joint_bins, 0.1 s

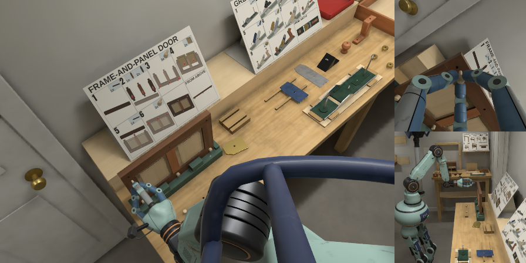R joints -52 37 131 32 -82 52, 447 380 1097, 93 36 -2, 32 -80 50, 9, tips 0 -12 146, 10 6 146, -12 7 146. Torso joints 322. Base. Camera 26 263 1890, 56 -11 -82, -32 -94 -10

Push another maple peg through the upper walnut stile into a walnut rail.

128 129 127 128 128 128 0 128 128 128 128 128 128 128 128 128 128 128 128 128
